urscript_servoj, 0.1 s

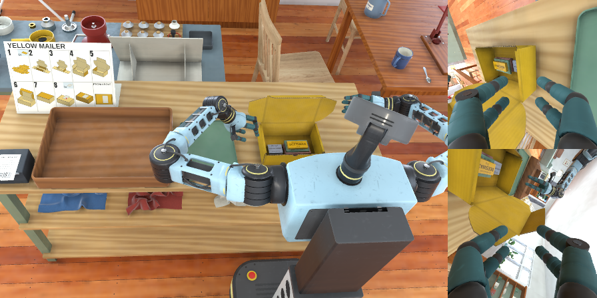R joints 77 69 -93 89 -7 57 48, 520 -193 234, 20 96 -18, -46 25 85, 42, tips 19 -29 131, 19 29 131, -19 29 131, -19 -29 131. L joints 62 70 -70 108 -68 61 113, 457 183 145, 7 -64 -76, 9 76 -64, 42, tips 19 29 131, 19 -29 131, -19 -29 131, -19 29 131. Torso joints 698. Base. Camera -476 421 1275, 60 -9 -79, -7 -100 7
servoj([1.3467, 1.2081, -1.6257, 1.5536, -0.1228, 0.9869, 0.8446]) # right
rq_move(160) # right
set_thumb([0.019, -0.029, 0.131]) # right
set_index([0.019, 0.029, 0.131]) # right
set_middle([-0.019, 0.029, 0.131]) # right
set_ring([-0.019, -0.029, 0.131]) # right
servoj([1.0831, 1.2178, -1.2288, 1.8828, -1.1896, 1.0599, 1.9793]) # left
rq_move(159) # left
set_thumb([0.019, 0.029, 0.131]) # left
set_index([0.019, -0.029, 0.131]) # left
set_middle([-0.019, -0.029, 0.131]) # left
set_ring([-0.019, 0.029, 0.131]) # left
set_torso([0.698])
set_base([0.000, 0.000, 0.0000])

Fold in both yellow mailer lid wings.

servoj([1.2591, 1.2070, -1.5456, 1.4776, -0.1693, 1.0434, 0.3743]) # right
rq_move(159) # right
servoj([0.8899, 1.2326, -1.0875, 1.6602, -0.7436, 1.0162, 1.2328]) # left
rq_move(160) # left
